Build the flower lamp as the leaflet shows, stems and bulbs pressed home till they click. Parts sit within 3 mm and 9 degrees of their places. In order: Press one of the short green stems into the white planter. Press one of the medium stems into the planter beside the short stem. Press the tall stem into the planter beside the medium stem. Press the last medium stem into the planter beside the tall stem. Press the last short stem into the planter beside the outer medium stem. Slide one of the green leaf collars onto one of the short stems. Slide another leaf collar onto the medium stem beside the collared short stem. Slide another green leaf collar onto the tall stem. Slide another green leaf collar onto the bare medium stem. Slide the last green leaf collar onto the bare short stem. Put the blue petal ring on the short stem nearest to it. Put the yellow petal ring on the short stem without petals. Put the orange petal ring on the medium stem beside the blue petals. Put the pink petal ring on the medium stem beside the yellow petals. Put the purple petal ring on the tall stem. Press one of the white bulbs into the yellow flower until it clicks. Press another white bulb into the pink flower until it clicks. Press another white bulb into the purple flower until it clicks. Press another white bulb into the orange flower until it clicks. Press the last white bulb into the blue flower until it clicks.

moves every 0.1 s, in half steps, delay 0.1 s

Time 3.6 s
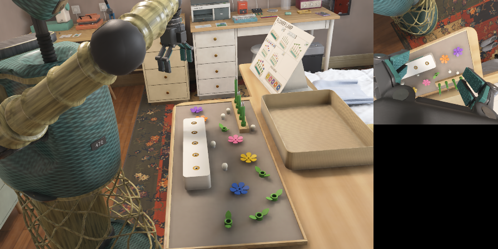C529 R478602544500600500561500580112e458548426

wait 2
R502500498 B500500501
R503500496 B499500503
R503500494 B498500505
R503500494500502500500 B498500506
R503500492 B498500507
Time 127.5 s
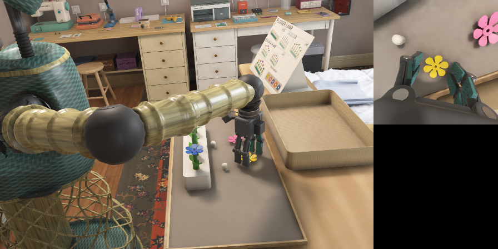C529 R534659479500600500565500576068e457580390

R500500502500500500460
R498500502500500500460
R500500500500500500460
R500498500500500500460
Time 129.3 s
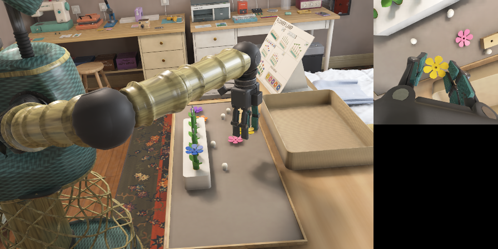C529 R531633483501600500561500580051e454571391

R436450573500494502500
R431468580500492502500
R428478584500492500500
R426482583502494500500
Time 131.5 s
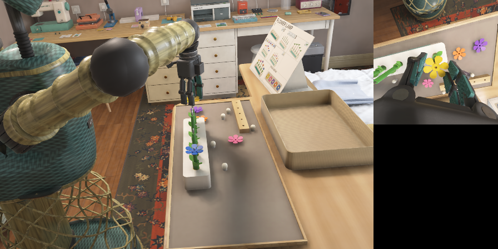C529 R491626527500600500549500587051e460554412

R498522502
R500522502
R500514500
hold
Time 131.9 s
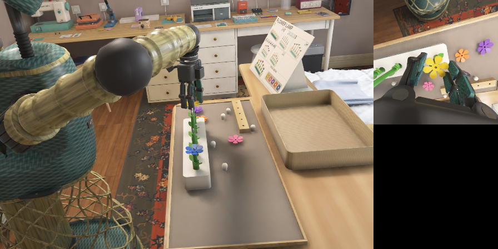C529 R490631527498600497549503587051e462555414

hold
R500510500
R500520500
R500516500
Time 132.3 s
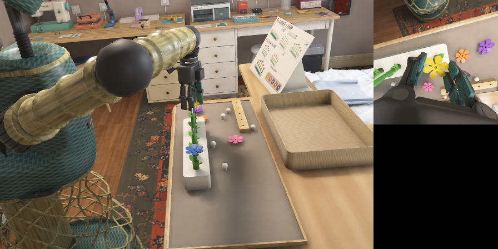C529 R490632527498600497549503587051e462555414

hold
R498500502
hold
R500500502500500500511
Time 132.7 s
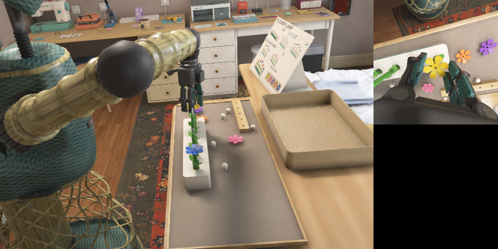C529 R490633527499600497549503587051e463556414

hold
R500500500
hold
hold
hold
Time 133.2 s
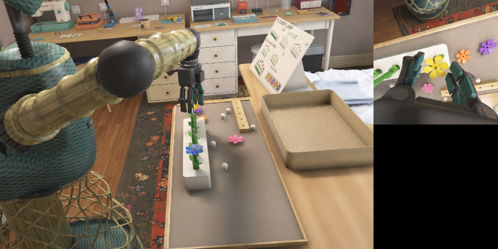C529 R490634527499600497549503587062e463556414

R501468504500494500500
R502440512500486500503
R508432536500476500500
R515446561502468500500
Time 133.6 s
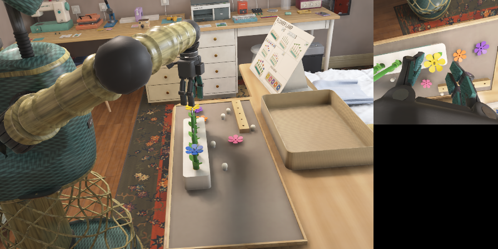C529 R491625529499600498543503590062e462554415

R524482581502464500500e540508567
R523518585502464500504
R521554572502464498500
R514580553502466498500
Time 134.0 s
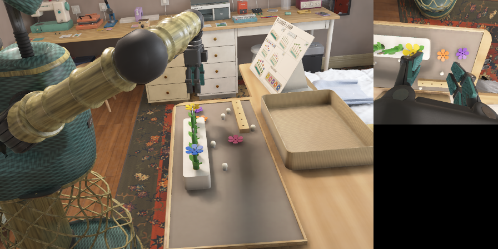C529 R495623546499600499517502598067e469555428

R507596532502470498500
R504598515502474498500
R501588504502478498500
R498570500502484498500
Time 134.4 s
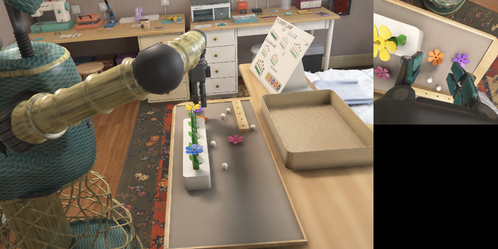C529 R497643552500600499495501600067e477565435

R498550500502490500500
R500532500500494500500
R500516500
hold
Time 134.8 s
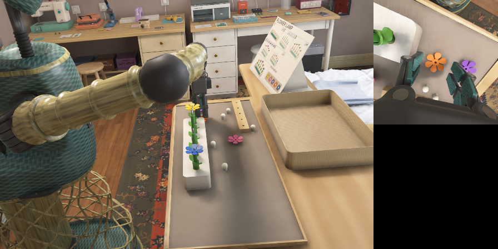C529 R497653552500600500488500599067e479571436

R498500500
hold
R500500500
hold
hold
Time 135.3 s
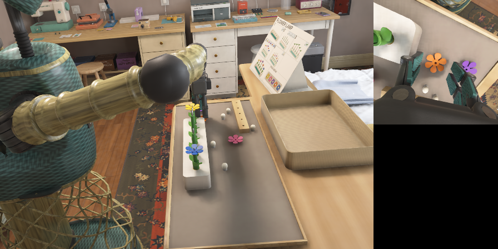C529 R497653552500600500488500599067e479571436

hold
R500510500
R500520500
R500526502
R500524502
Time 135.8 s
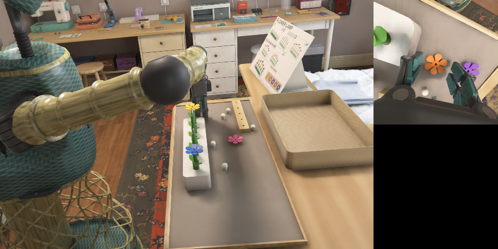C529 R497656552500600500488500599067e480572436

R500518502
R500508500
R500502500
R500500500500500500460
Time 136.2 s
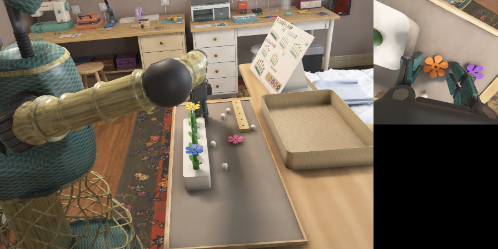C529 R497659552500600500488500599067e480574436

R500500500500500500460
R500500500500500500460
R498500500500500500460
R498500502500500500490
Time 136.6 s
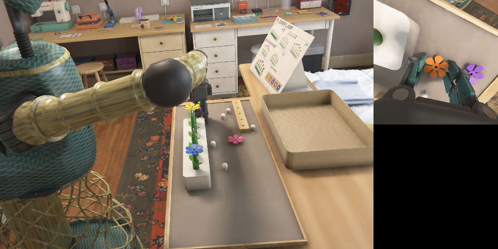C529 R497659552500600500488500599051e480574436

R500500502500500500490
R500500500500500500490
hold
hold
hold
